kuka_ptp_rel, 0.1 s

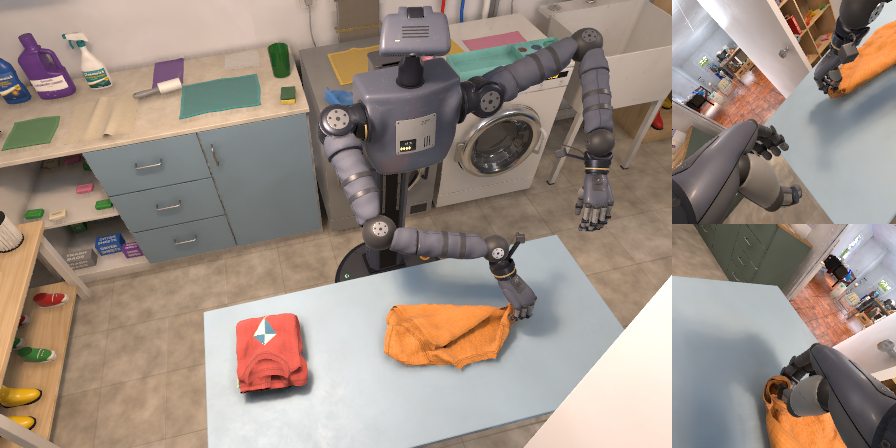R joints 63 -2 -85 69 33 -59 54, 574 154 55, 2 1 -100, 90 44 3, 0, tips 16 48 121, 20 62 126, 3 57 124, -12 54 122, -28 57 109. L joints 16 109 -39 121 99 -21 -4, 430 402 203, 8 -4 -100, -92 37 -9, 51, tips 15 -14 125, 21 -80 125, 4 -80 125, -13 -81 122, -28 -82 110. Torso joints 731. Base. Camera 1121 -456 1237, -65 13 -75, 26 96 -6

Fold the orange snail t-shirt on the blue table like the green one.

R: PTP_REL {A1 0.77, A2 0.46, A3 0.61, A4 1.54, A5 0.13, A6 -0.72, A7 0.43}
L: PTP_REL {A1 0.02, A2 -0.03, A3 0.02, A4 -0.04, A5 0.08, A6 -0.06, A7 -0.07}
L: GRIP(50.9)
